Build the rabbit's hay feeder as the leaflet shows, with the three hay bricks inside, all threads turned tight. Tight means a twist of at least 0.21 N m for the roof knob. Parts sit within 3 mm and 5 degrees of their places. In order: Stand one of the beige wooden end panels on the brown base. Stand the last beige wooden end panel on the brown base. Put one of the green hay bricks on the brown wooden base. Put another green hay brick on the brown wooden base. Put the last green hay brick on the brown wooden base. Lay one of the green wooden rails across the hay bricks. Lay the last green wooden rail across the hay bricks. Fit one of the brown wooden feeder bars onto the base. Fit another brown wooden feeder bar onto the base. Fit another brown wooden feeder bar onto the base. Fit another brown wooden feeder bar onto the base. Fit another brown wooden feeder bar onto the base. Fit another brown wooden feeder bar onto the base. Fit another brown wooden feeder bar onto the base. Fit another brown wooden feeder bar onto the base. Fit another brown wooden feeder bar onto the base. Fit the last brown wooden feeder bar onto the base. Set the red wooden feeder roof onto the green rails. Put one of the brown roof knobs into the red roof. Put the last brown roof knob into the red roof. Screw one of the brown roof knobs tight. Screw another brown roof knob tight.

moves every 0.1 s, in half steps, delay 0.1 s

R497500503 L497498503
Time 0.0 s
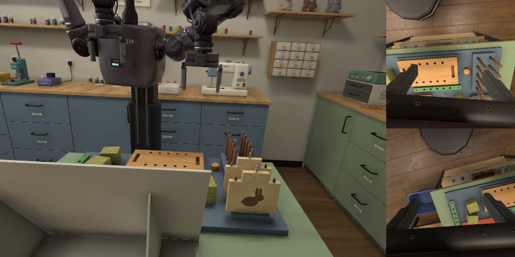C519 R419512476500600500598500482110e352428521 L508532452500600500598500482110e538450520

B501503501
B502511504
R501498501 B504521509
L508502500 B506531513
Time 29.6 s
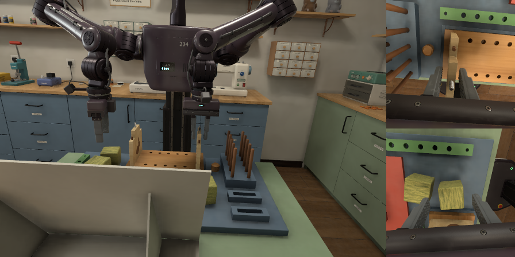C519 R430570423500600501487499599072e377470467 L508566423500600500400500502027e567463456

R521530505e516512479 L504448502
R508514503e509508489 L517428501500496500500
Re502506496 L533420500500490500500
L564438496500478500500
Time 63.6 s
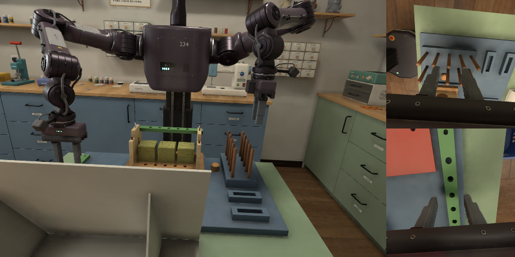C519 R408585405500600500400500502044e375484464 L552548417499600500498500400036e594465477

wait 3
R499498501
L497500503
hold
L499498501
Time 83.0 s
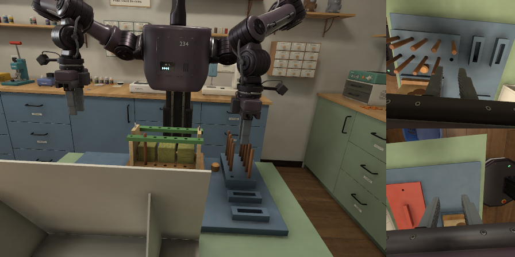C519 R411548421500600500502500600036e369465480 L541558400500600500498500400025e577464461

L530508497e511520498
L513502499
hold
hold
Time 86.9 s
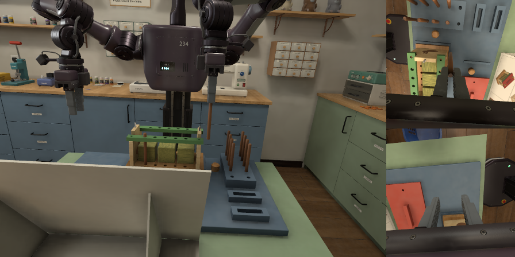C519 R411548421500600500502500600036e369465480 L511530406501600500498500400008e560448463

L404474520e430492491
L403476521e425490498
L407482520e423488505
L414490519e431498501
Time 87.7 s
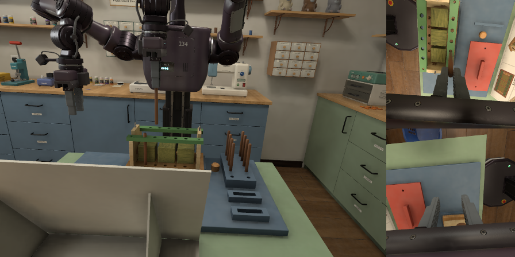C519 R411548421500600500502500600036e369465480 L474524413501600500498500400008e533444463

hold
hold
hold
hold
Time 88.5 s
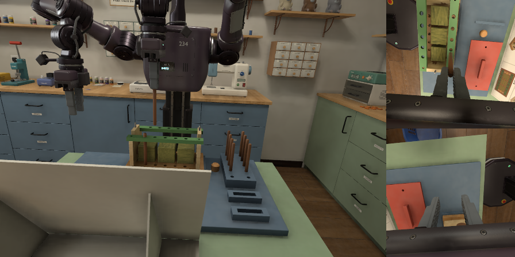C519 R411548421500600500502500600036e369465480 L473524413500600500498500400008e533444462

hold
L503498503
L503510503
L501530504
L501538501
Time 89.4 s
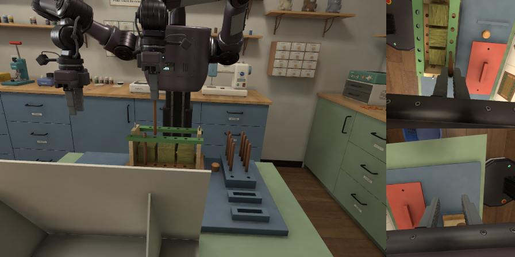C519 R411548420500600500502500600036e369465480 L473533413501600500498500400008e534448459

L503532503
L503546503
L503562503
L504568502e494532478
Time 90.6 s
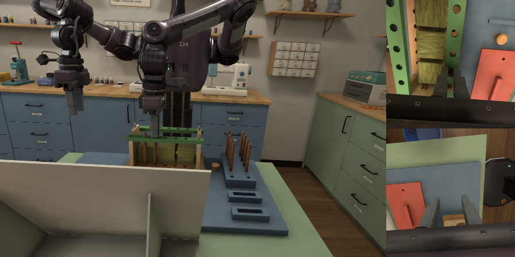C519 R411548421500600500502500600036e369465480 L473562413501600500498500400008e533462450

hold
hold
L503498503500500500513
hold
hold
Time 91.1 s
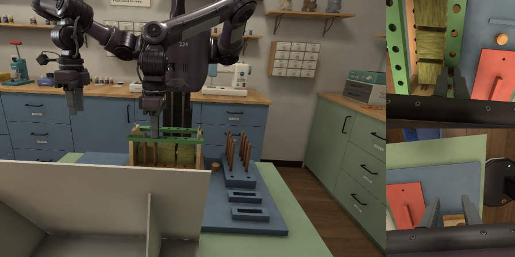C519 R411548421500600500502500600036e369465480 L473562413501600500498500400008e533462450

hold
hold
hold
L504488502500500500504
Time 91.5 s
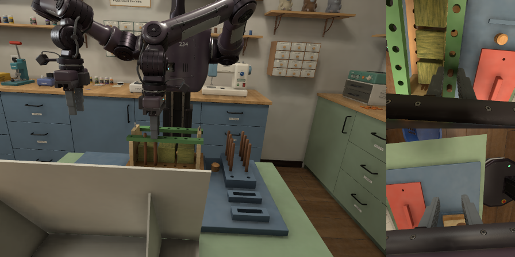C519 R411548421500600500502500600036e369465480 L473562413501600500498500400021e533462450

L507466502
L531456501
L569466499
L594480496e570478514
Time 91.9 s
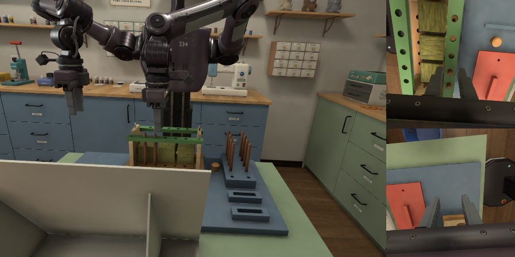C519 R411548421500600500502500600036e369465480 L478555413501600500498500400025e536459451

L605490493e573484517
L606496495e571492519
L605502496500500500500
L605504496e579518515
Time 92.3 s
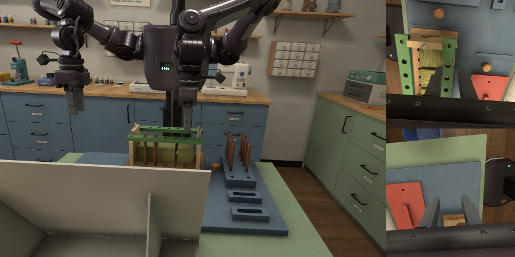C519 R411548421500600500502500600036e369465480 L501554411500600500498500400025e553455455

L605508496e583536511
L604512495e573532515
L598516494e556520519
L579520498e545520516
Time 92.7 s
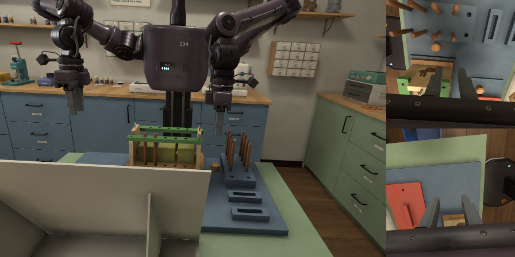C519 R411548421500600500502500600036e369465480 L524556409500600500498500400025e572460460

L554520500e531528504
L528516501e517524498
L510506502
L501500501
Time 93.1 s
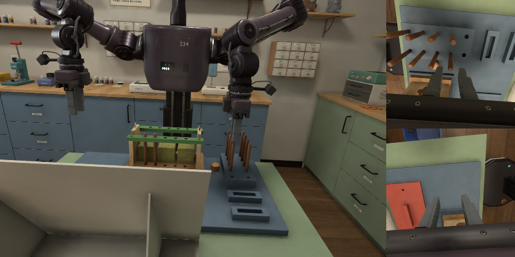C519 R411548421500600500502500600036e369465480 L534560409500600500498500400025e580465462

hold
hold
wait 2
L499498501
hold
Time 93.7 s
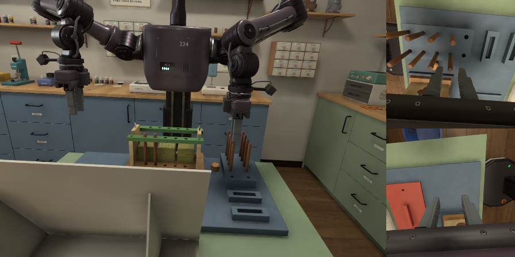C519 R411548421500600500502500600036e369465480 L534560409500600500498500400025e580465462

hold
hold
L501512504
L500524506
L501524504
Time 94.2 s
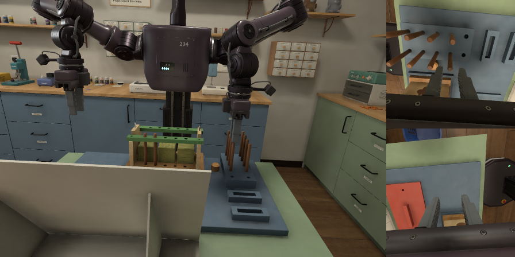C519 R411548421500600500502500600036e369465480 L534561409500600500498500400025e580466462

L500520503
hold
L501502501
hold
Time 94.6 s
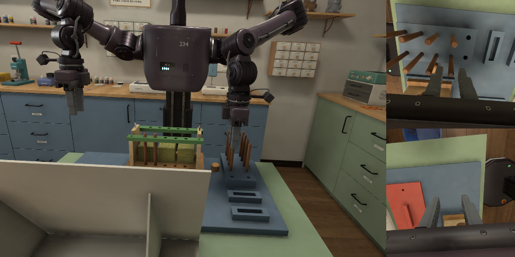C519 R411548421500600500502500600036e369465480 L534566409500600500498500400025e580468461

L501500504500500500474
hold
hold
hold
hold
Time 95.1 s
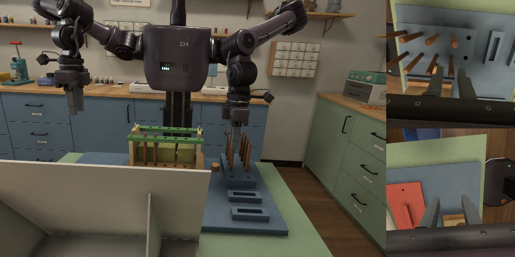C519 R411548421500600500502500600036e369465480 L534566409500600500497500400015e580468461

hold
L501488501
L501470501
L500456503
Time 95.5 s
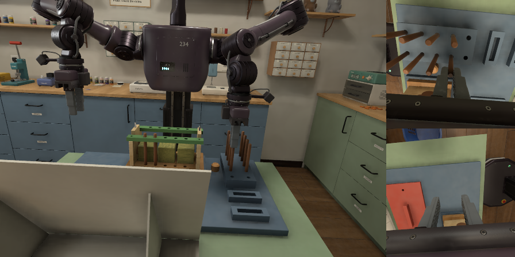C519 R411548421500600500502500600036e369465480 L534565409500600501497501400008e580468461

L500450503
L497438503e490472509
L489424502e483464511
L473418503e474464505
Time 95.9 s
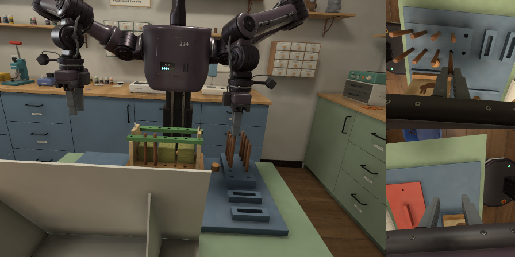C519 R411548421500600500502500600036e369465480 L534554409500600500498500400009e580463464

L453420505e459456502
L436428507e443450500
L425438507e439458496
L416448509e431460496
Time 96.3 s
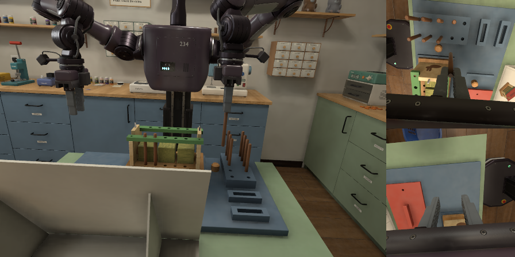C519 R411548421500600500502500600036e369465480 L524536410500600500498500400008e572453466

L413458509e429468494
L410466509e430482488
L409472510e428488487
L410480509e424484494
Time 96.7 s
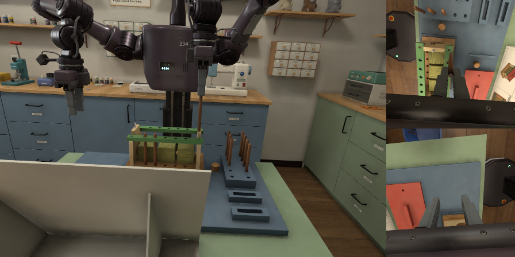C519 R411548421500600500502500600036e369465480 L504526411501600500498500400008e557446465

L413486509e427488497
L429494508e439500493
L452502506e459508491
L474504505
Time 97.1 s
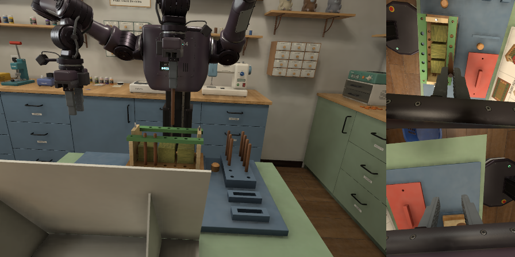C519 R411548421500600500502500600036e369465480 L485523413501600500498500400008e542443464

L491502502
hold
hold
hold
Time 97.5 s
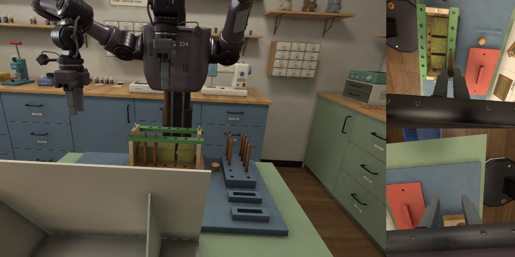C519 R411548421500600500502500600036e369465480 L481524413500600500498500400008e539444463

hold
hold
L506500503
hold
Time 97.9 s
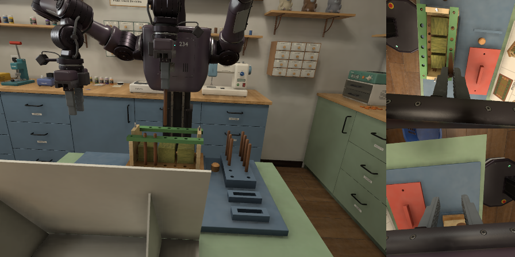C519 R411548421500600500502500600036e369465480 L481524413500600500498500400008e539444463

hold
hold
L503518503
L503538503
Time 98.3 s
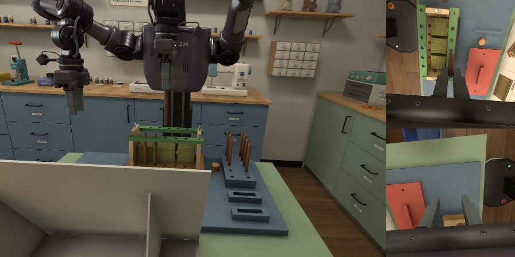C519 R411548421500600500502500600036e369465480 L481524413500600500498500400008e540444463

L503540500
L501532501
L503524503
L503522503
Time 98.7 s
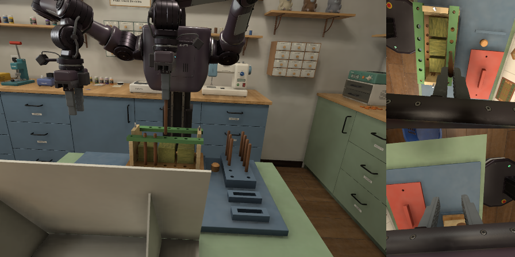C519 R411548420500600500502500600036e369465480 L481532413501600501498501400008e541448460

L503528503
L503538503
L503554503e497522481
L501566501
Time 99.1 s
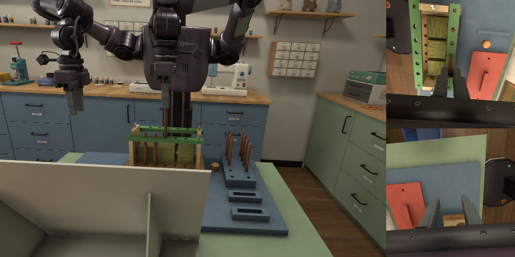C519 R411548421500600500502500600036e369465480 L481539413501600500498500400008e541451457

L503568503
L503564503
L503550503
L503534503
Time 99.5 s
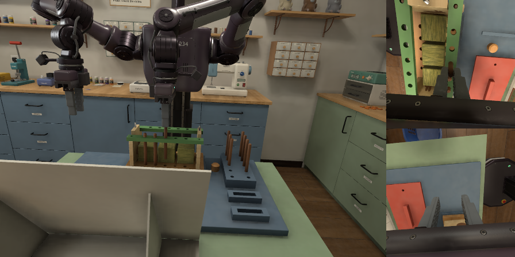C519 R411548421500600500502500600036e369465480 L481554413501600501498501400008e541457452

L503526503
L501524501
L501514501
hold
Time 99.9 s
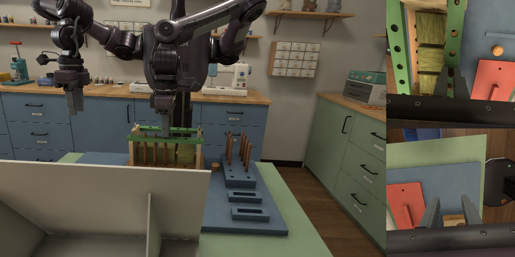C519 R411548421500600500502500600036e369465480 L481562413500600500497500400008e541461450

L503498503
hold
L503498503500500500513
hold
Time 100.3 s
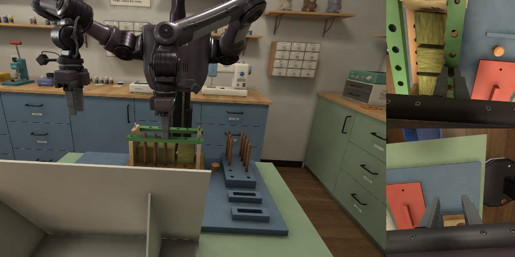C519 R411548421500600500502500600036e369465480 L481562413500600500498500400008e541462450

hold
hold
hold
hold
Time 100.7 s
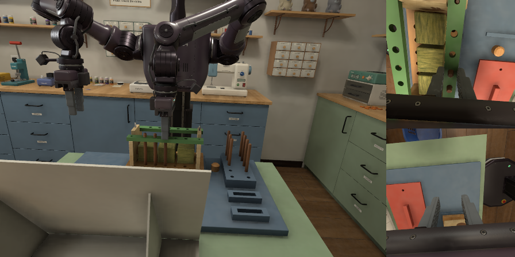C519 R411548421500600500502500600036e369465480 L481562413501600500498500400021e541462450

L503494503500500500504
L507476502
L517458501e511476515
L554462500e537474520
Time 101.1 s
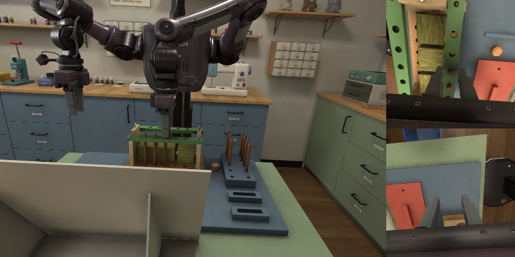C519 R411548420500600500502500600036e369465480 L482559413501600500498500400025e541461450

L589476497e566480521
L609488495e576490520
L614496494
L609504495500500500500e579516518
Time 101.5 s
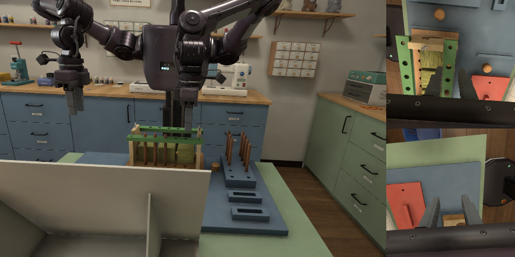C519 R411548421500600500502500600036e369465480 L502554412500600500498500400025e555456455

L606506495e583530516
L609508495e578532520
L609510495e565522527
L606514498500500500500
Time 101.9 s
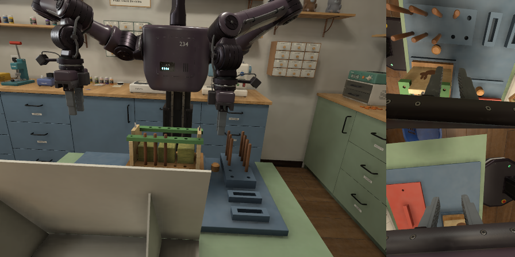C519 R411548421500600500502500600036e369465480 L526556410500600500497500400025e573460460

L596514496e553528522
L574514498e539530513
L548516499e520518507
L523510501
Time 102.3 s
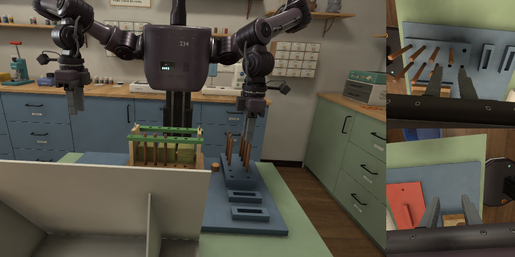C519 R412548421500600500502500600036e369465480 L545559409499600501497501400025e586466467

hold
hold
hold
hold
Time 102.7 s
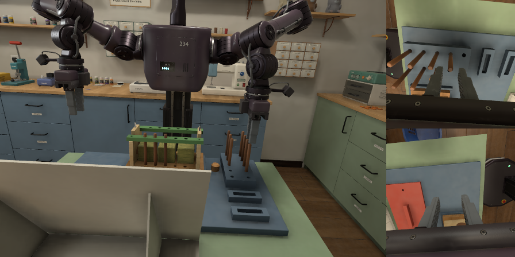C519 R411548421500600500502500600036e369465480 L546560409500600500497500400025e587467467

hold
L499498501
hold
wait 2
L500510503
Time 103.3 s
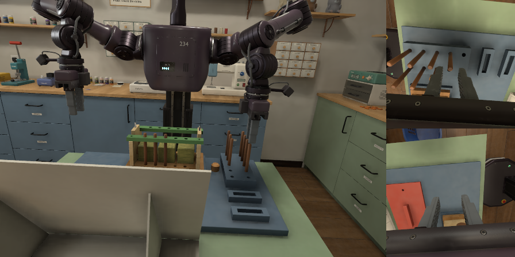C519 R411548421500600500502500600036e369465480 L546560409500600500497500400025e587466467

L501522504
L501524504
L500520503
L500510503e498514491
